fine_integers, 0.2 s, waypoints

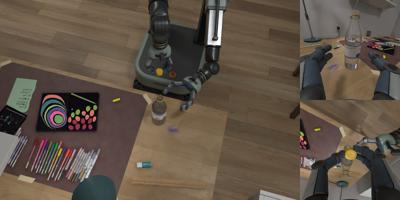R 687 55 229, 11 4 -99, -49 87 -2, 20, tips 0 -19 144, 12 15 146, -12 19 147. L 738 145 111, 86 -52 0, -52 -86 0, 90, tips 0 54 146, 12 -52 147, -12 -53 147. Camera 1414 217 1293, -47 -13 -87, -28 96 1
68718,5541,22915,-7707,29298,130,1967,0,-1929,14397,1151,1547,14601,-1152,1949,14659,73774,14484,11134,19177,-5339,19122,8965,0,5419,14577,1152,-5236,14700,-1151,-5276,14715

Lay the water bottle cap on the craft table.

69106,5737,18828,-7707,29293,127,486,0,1271,12697,1151,-976,13447,-1151,-1247,13065,69598,18988,11843,19161,-5351,19106,9026,0,5443,14574,1152,-5320,14714,-1151,-5316,14712
